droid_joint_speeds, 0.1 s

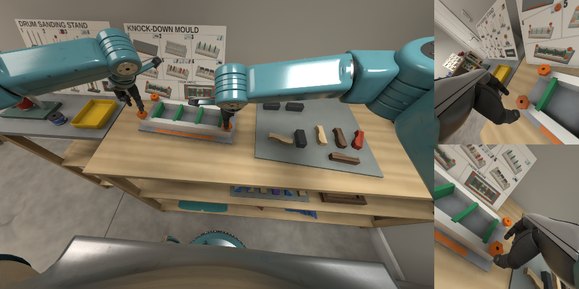R joints 105 13 -100 102 57 -88 104, 522 -9 925, 0 0 -100, 98 -19 0, 27, tips 15 18 124, 15 76 125, 6 43 74. L joints 101 49 -91 104 57 -107 115, 544 324 948, 0 0 -100, -43 -90 0, 26, tips 16 -18 124, 16 -75 125, 6 -43 74. Torso joints 247. Base. Camera 164 5 1290, 57 4 -82, 7 -100 0

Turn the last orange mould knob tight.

[0.00, -0.01, 0.00, -0.01, 0.00, 0.00, 0.00, 0.72, 0.000, 0.000, 0.000, 0.000, 0.000, 0.000, 0.000, 0.000, 0.000, -0.12, -0.05, -0.09, -0.11, -0.04, 0.08, 0.19, 0.73, 0.000, 0.000, 0.000, 0.000, 0.000, 0.000, 0.000, 0.000, 0.000, -0.001, 0.000, 0.000, 0.00]
